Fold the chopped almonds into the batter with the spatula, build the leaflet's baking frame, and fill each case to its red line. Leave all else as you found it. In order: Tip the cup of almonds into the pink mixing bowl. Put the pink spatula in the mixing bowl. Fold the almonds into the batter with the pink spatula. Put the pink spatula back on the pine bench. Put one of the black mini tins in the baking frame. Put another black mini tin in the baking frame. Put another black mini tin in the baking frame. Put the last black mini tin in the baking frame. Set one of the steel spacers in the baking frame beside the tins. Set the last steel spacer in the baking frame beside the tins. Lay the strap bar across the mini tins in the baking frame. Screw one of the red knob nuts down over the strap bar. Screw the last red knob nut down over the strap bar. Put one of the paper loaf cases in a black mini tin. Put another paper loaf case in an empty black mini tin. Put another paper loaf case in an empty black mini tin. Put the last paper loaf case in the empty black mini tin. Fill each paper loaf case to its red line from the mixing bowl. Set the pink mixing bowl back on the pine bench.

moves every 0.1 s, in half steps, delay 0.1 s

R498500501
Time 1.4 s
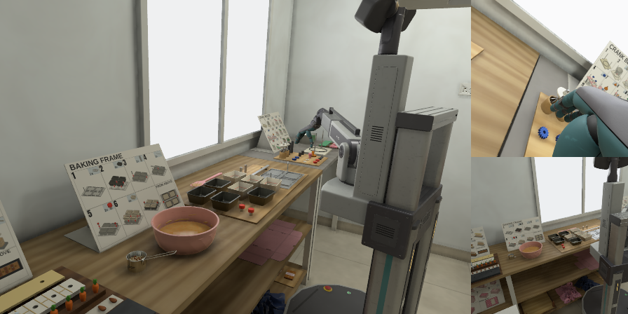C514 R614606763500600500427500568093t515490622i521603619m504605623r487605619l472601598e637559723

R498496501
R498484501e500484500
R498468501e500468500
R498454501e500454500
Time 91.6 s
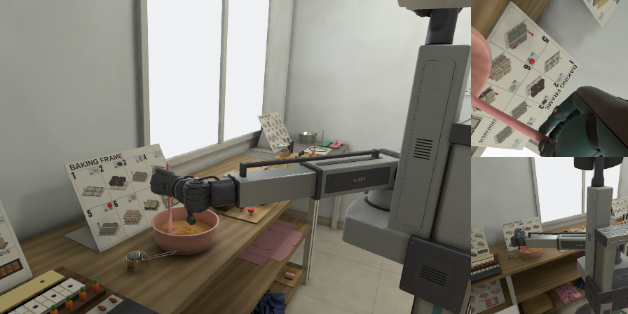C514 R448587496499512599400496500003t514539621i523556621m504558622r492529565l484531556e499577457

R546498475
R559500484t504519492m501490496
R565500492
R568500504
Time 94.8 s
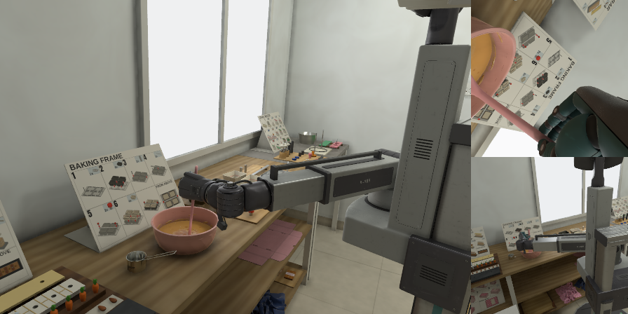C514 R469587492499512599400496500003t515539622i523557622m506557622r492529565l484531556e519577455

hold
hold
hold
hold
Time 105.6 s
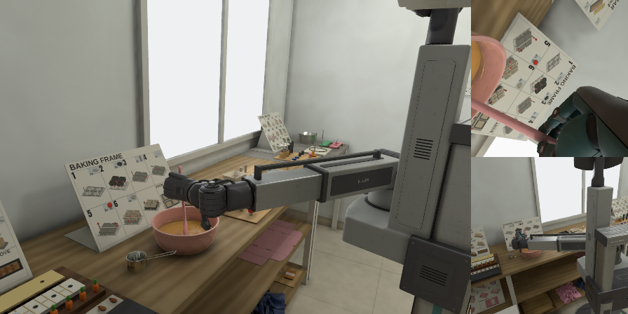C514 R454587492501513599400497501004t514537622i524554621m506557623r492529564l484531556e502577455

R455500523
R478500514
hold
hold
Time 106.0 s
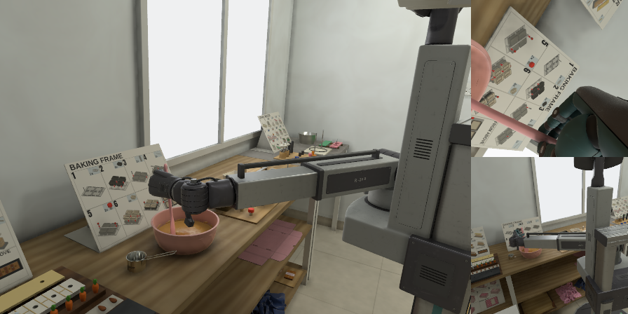C514 R446587495500513599400497501004t514537622i524554621m506557623r492529564l484531556e497577457

hold
hold
hold
hold
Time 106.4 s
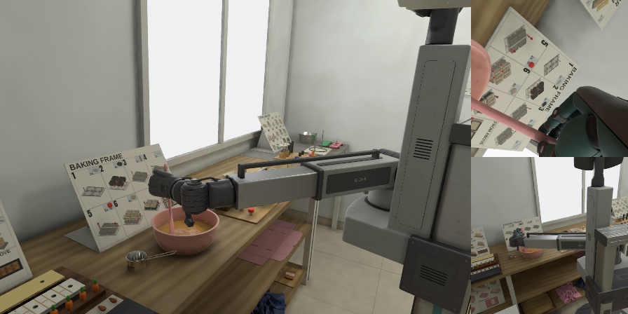C514 R446587495500513599400496500004t514537622i524554621m506556623r492529564l484531556e497577457

Rt505525488
hold
hold
hold
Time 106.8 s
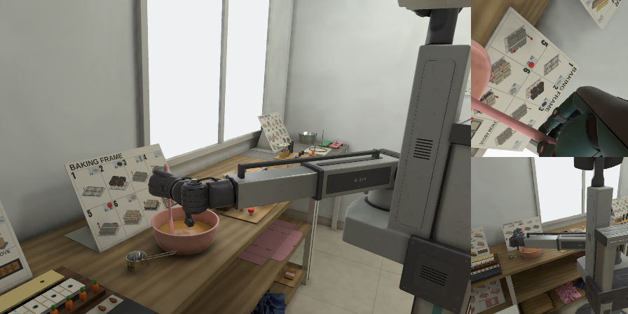C514 R446587495500513599400496500004t514537622i524554621m506556623r492529564l484531556e497577457

hold
hold
hold
hold
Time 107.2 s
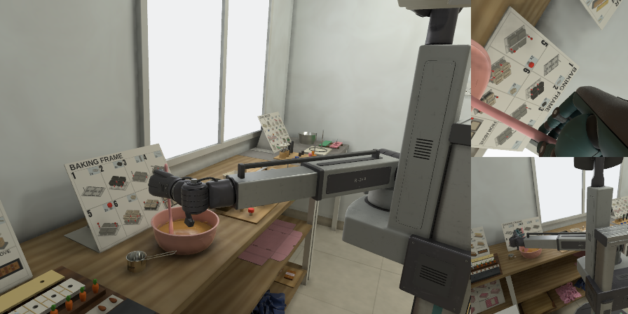C514 R446587495500513599400496500004t514536622i524554621m506556623r492529564l484531556e497577457

hold
hold
Rt506526487
hold
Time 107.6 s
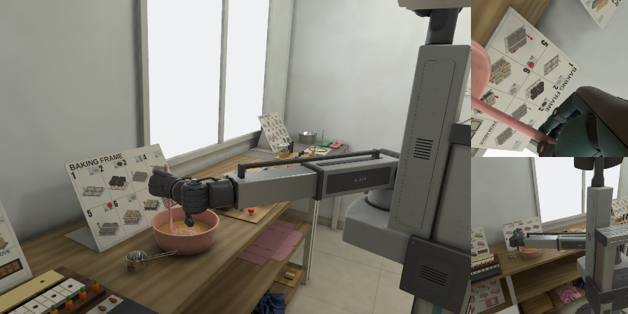C514 R446587495500513599400496500004t514536622i524554621m506556623r492529564l484531556e497577457

hold
hold
hold
hold
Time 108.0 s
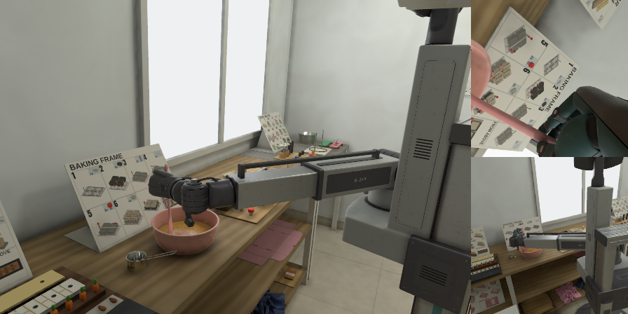C514 R446587495500513599400496500004t515537622i524554621m506556623r492529564l484531556e497577457

hold
hold
hold
hold
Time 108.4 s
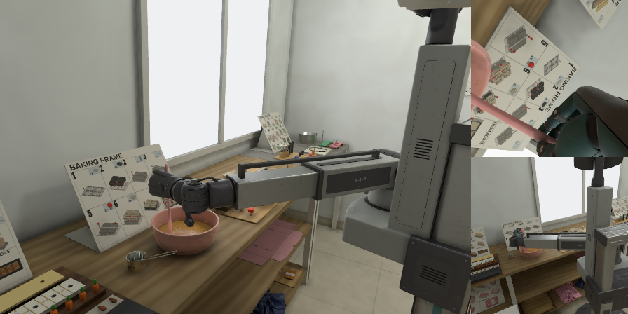C514 R446587495500513599400496500004t515537622i524554621m506556623r492529564l484531556e497577457

hold
hold
hold
hold
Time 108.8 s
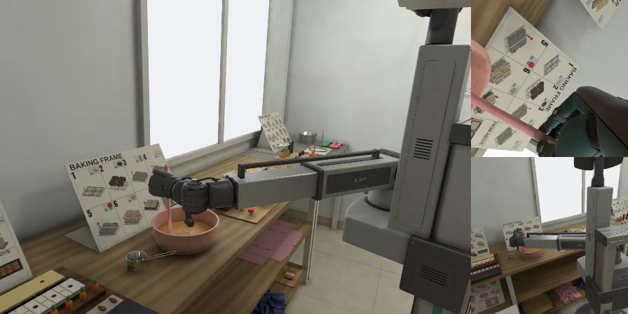C514 R446587495500513599400496500004t515537622i524554621m506556623r492529564l484531556e497577457

R510498498
R522498490502500499500
R530498489
R535500491
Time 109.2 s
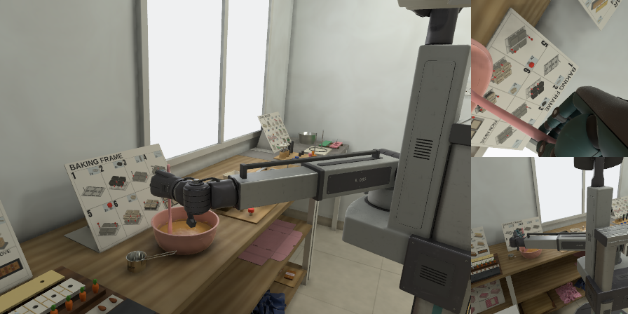C514 R449587493500512599400497500004t515537622i524555621m506556623r492529564l484531556e501577455

R551500492
R567500493
R576498503
R575498514
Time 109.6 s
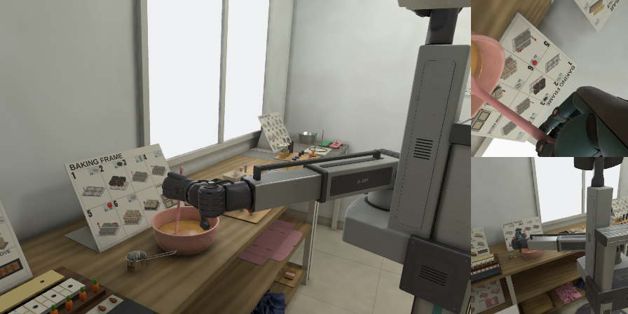C514 R461587491500512599400497500004t517537622i524555621m506555623r492529564l484531556e514577455

R568500524
R557500533t502526487i497487495m500490495
R540500539
R523500545
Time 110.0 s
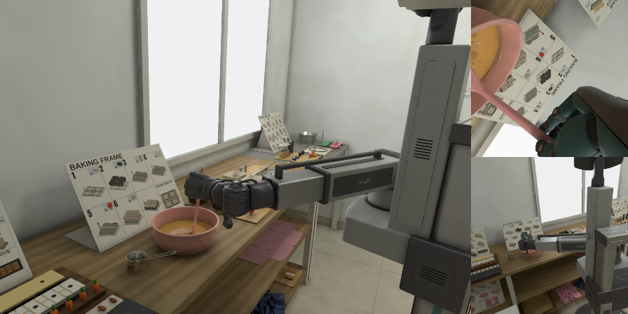C514 R475587497500512599400496500004t517537622i524556621m506555623r492529564l484531556e526577461

R501500546m499491496
R482498543
R463498539
R449498532
